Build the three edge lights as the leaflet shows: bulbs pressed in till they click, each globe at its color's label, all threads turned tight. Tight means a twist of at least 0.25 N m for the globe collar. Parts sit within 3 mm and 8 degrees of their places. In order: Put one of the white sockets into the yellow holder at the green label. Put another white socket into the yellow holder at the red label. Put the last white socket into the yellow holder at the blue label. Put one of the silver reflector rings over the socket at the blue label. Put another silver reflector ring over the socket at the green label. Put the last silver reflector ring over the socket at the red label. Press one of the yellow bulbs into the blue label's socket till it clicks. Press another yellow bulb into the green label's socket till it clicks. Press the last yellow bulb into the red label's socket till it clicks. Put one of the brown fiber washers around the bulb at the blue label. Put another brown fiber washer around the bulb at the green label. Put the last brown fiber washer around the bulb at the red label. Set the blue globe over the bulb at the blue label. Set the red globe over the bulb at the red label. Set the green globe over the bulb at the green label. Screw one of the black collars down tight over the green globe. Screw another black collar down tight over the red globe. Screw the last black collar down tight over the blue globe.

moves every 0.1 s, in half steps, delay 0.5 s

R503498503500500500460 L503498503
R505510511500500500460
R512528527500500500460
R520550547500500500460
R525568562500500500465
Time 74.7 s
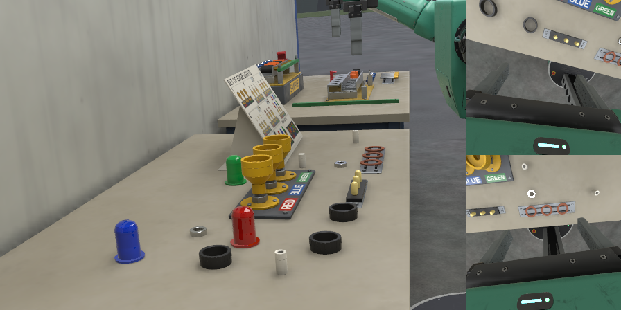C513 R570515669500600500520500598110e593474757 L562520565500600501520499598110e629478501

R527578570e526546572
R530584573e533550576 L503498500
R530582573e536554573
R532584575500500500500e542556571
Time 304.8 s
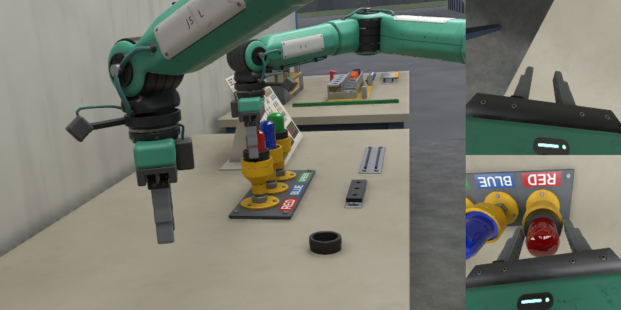C513 R506572578500600500495500400067e584512629 L471564432500600500492500600034e541473378

R503498500499390501500e499500499
R503498500500390500500
R503498500501390501500
R501498501501392501500
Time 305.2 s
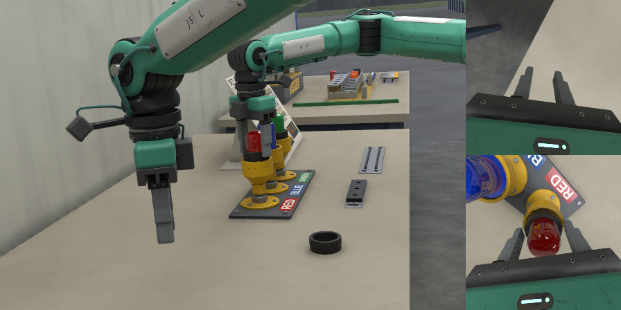C513 R506572579500600500567500426067e584513629 L471563432500600500492500600034e541473378

R501498501500390500500
R503498500500390500500
R503500500499390501500
R503500500499392501500e500500500
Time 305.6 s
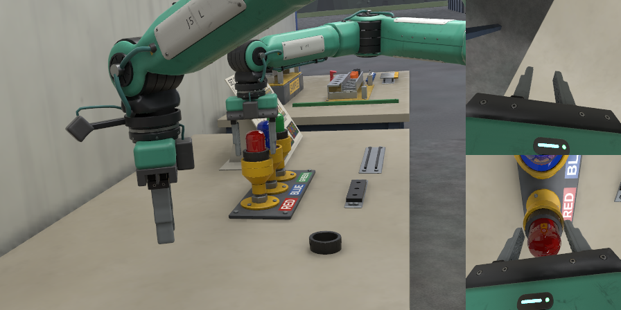C513 R506572578500600500600500505067e584514629 L471564432500600500492500600034e541474378

R503498500500392500500
R503496500501392501500
R503500500501390501500
R501500501500396500500
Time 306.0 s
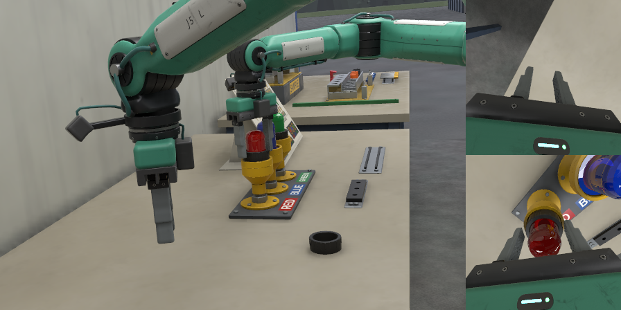C513 R506572578500600500573500568067e584515629 L471563432500600500492500600034e541474378

R501498501500434500500
hold
hold
hold
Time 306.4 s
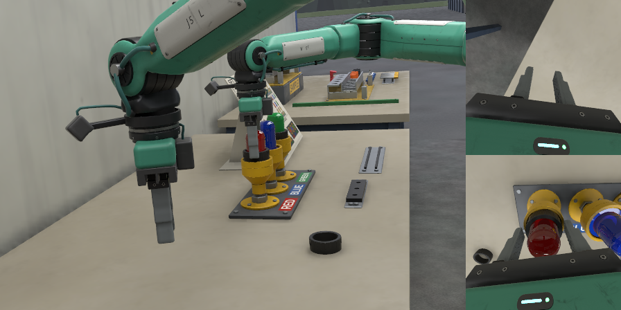C513 R506572578500600500504500600067e584516629 L471563432500600500492500600034e541473378

R503498500500500500487
hold
hold
hold
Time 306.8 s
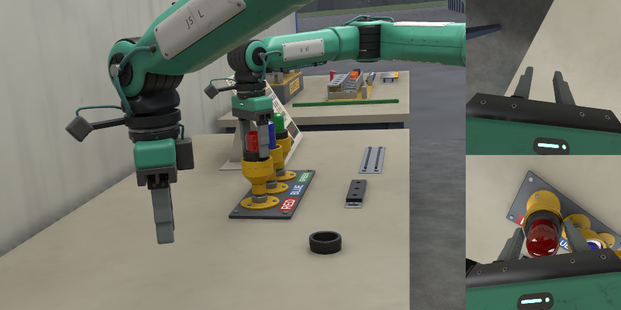C513 R506572579500600500455500589067e584517629 L471564432500600500492500600034e541473378

R503498500500524500500
R503498500500566500500
R503498500500598500500e497494497
R503498500500608500500
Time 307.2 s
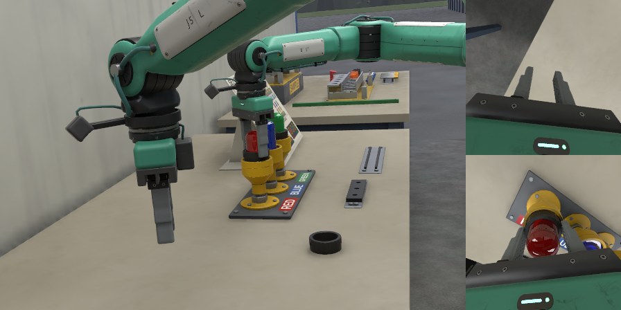C513 R506572579500600500455500590058e584517629 L471564432500600500492500600034e541473378

R503498500500610500500
R501498499500610500500
R501498499499610499500e497494497
R501498499499608499500
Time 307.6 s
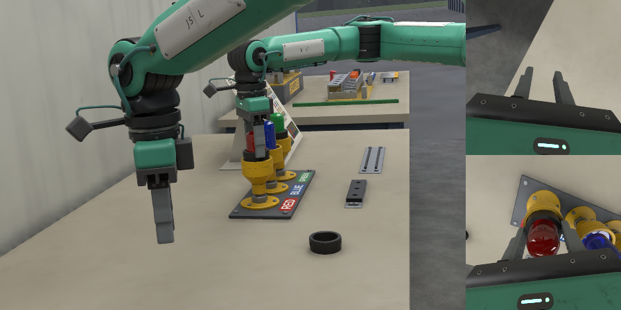C513 R506572579500600500494500600058e584516629 L471564432500600500492500600034e541473378

R501498499500610500500
R501498499500610500500
R501498499500610500500
R501498499500610500500e497494497
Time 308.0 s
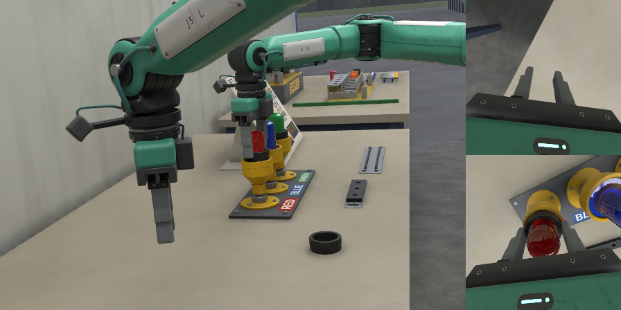C513 R506572579500600500567500575058e584515629 L471563432500600500492500600034e541473378

R500498497500610500500
R500498497499610499500
R500498497499610499500
R500498497499610499500
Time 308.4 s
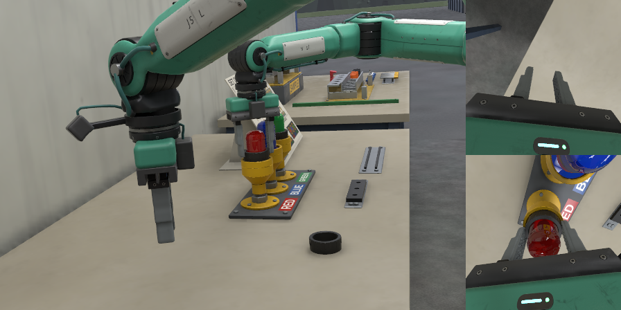C513 R506572579500600500599500515058e584515630 L471563432500600500492500600034e541473378

R500498497500610500500e496492496
R499498499500608500500
R499498499500608500500
R499498499500610500500
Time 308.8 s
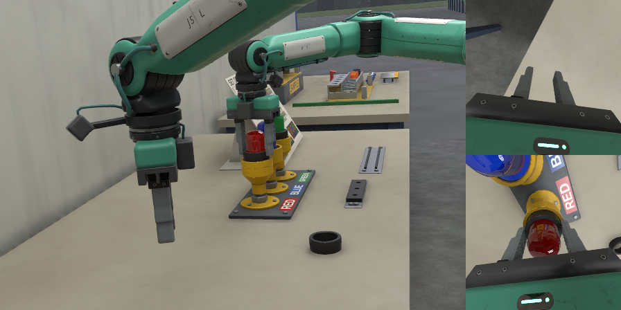C513 R506572579500600500580500441058e584514629 L471563432500600500492500600034e541474378

R499498499499610501500e497492497
R499498499499608501500
R500498500500610500500
R500498500500610500500
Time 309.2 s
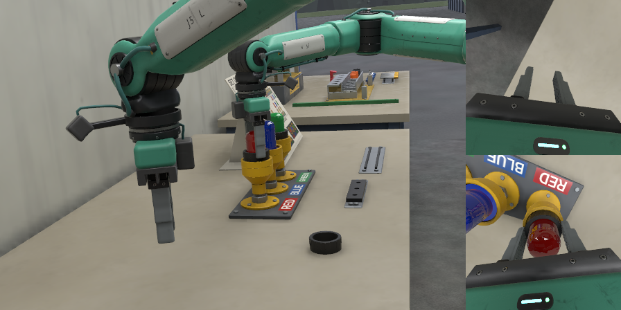C513 R506572579500600500515500401058e584512629 L471563432500600500492500600034e541474378

R500498500500610500500
R500498500500610500500e495492494
R500498500500610500500
R500498500501610499500
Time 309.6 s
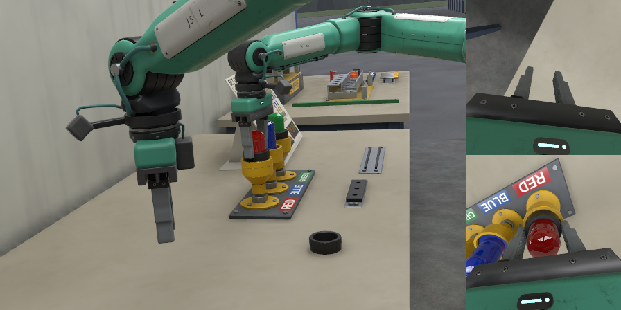C513 R506572579500600500440500420058e584511629 L471563432500600500492500600034e541473378

R500498500501608499500
R500498500500608500500
R500498500500586500500e495492494
R500498500500546500500
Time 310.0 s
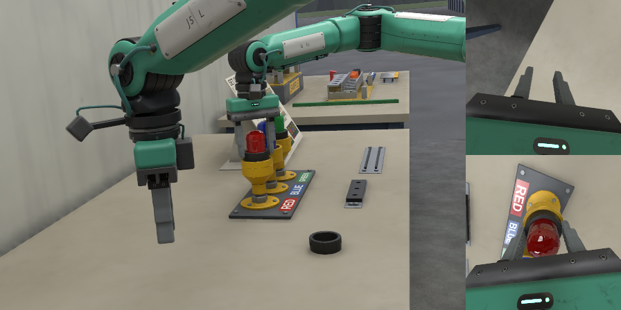C513 R506572579500600500401500487058e584510629 L471564432500600500492500600034e541473378

hold
hold
hold
R501498499500498500510
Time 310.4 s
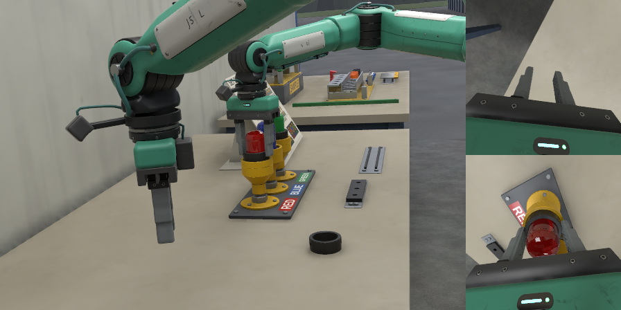C513 R506572579500600500420499560058e584509629 L471563432500600500492500600034e541473378

hold
hold
hold
R501498501499476501500
R501498501499434501500
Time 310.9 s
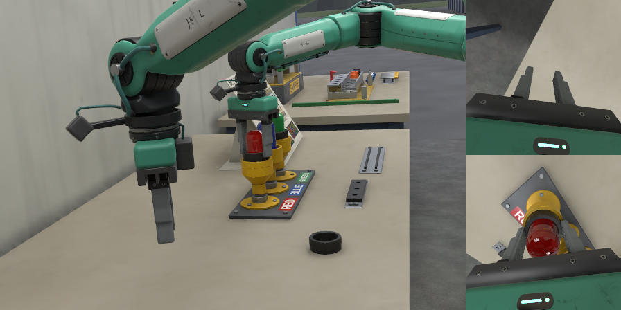C513 R506572579500600500427499569058e584507628 L471563432500600500492500600034e541473378

R503498500500404500500
R503498500500392500500
R503498500500390500500e494508497
R503498503501392501500
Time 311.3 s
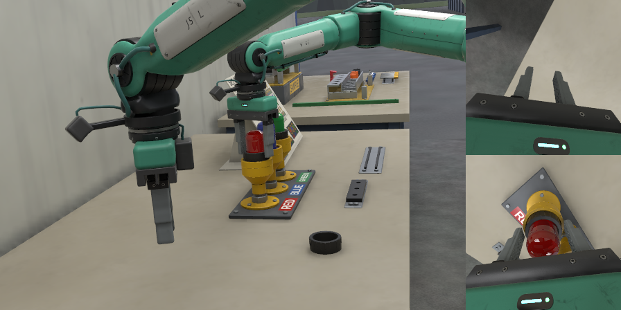C513 R506572578500600501427499568068e584507628 L471564432500600500492500600034e541473378

R503498500501392501500
R503498500499392501500
R501500499499390501500e494506497
R501500501500390500500
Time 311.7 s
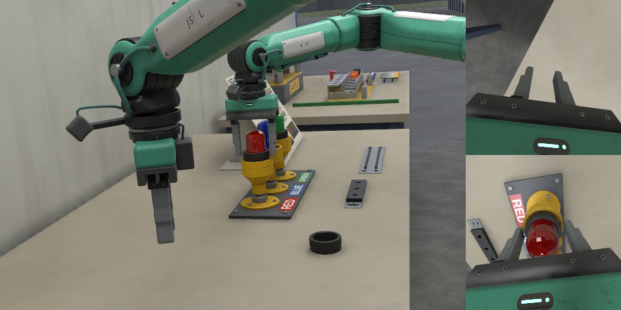C513 R506572578500600500400500506068e584510629 L471564432500600500492500600034e541473378

R503498500501390501500
R503498500500392500500
R503498500499392501500
R501498501499392501500e499502499
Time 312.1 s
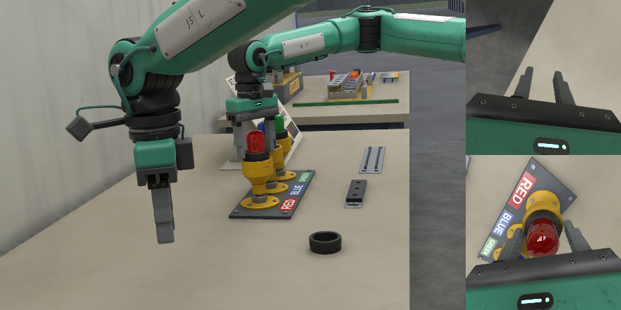C513 R506572578500600500419500441068e584511629 L471563432500600500492500600034e541473378

R501500501501390501500
R503498500501392501500
R503498500500392500500
R503498500499392501500
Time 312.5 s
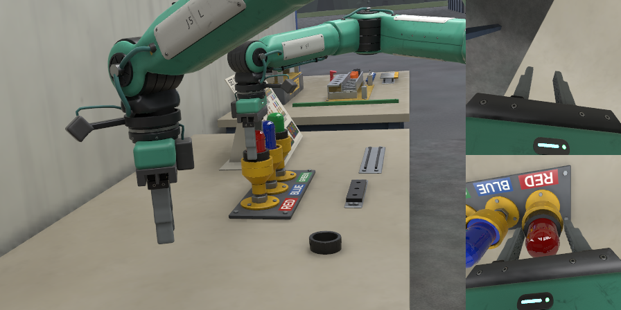C513 R506572578500600500494500400068e584513629 L471564432500600500492500600034e541473378

R503498500499390501500
R503498500500392500500e499502499
R503498500500414500500
R503498500500456500500
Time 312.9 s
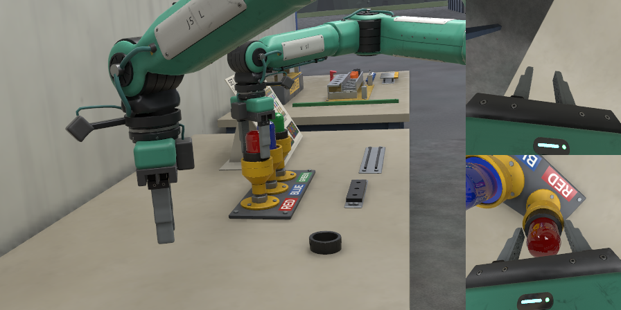C513 R506572578500600500559500419068e584513629 L471564432500600500492500600034e541474378

hold
hold
R501498501500500500485
hold
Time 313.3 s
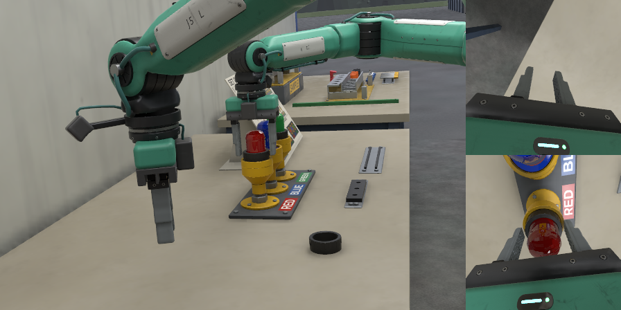C513 R506572578500600500599500484068e584514629 L471564432500600500492500600034e541474378

hold
hold
R500498500501506501500
R500498500501536501494
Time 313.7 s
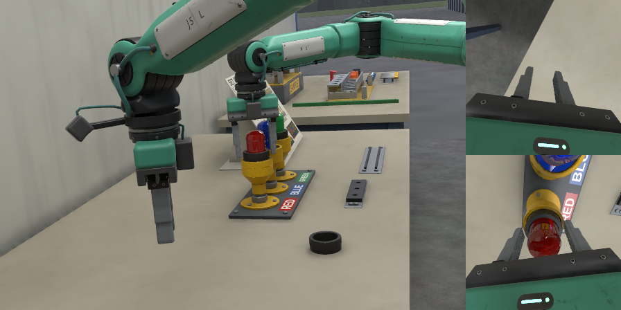C513 R506572578500600500600500504068e584514629 L471563432500600500492500600034e541474378

R500498500500568500500
R500498500499586501500
R500498500499590501500
R500498500500590500500
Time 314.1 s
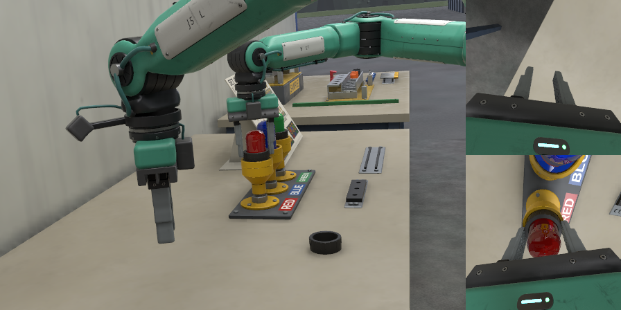C513 R506572579500600500600500504057e584514629 L471563432500600500492500600034e541474378

R500498500500586500500e497490497
R500498500500582500500
R500498500500572500500
R501498499500560500500
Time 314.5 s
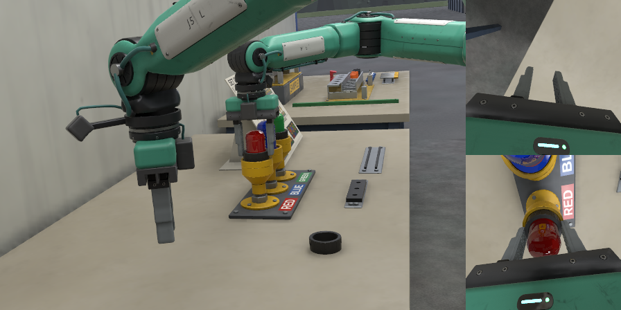C513 R506572579500600500594500466057e584514629 L471563432500600500492500600034e541474378

R501498499500550500500
R501498499500542500500
R501498499500538500500
R501498499500534500500
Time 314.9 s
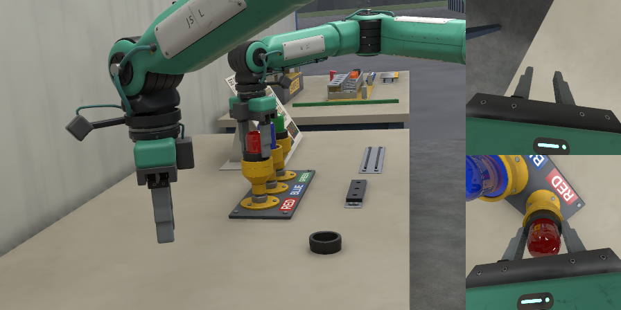C513 R506572579500600500552500414057e584513629 L471563432500600500492500600034e541473378

R503498500500532500500
hold
R506498500500512500500
hold
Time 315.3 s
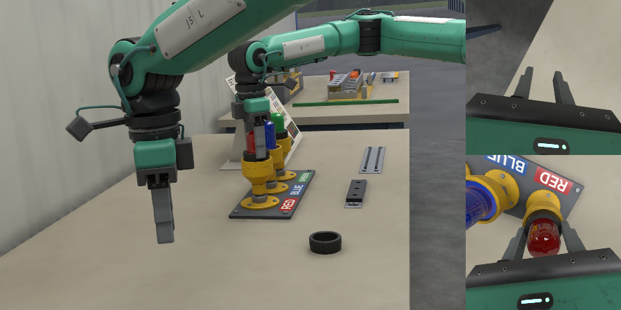C513 R506572579500600500521500402057e584512629 L471564432500600500492500600034e541473378

hold
R503498500500500500500
hold
hold
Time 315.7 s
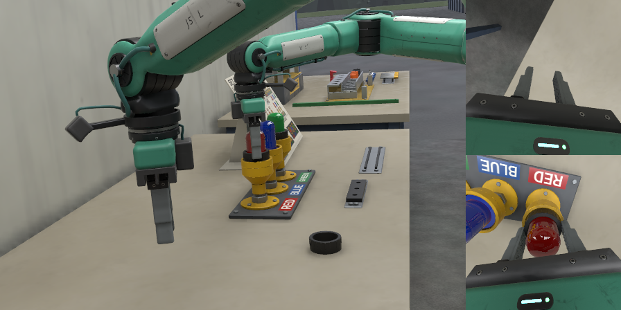C513 R505572579500600500506500400057e584512629 L471564432500600500492500600034e541473378

hold
R503498500500500500517
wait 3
R503496500
R503480500500504500500
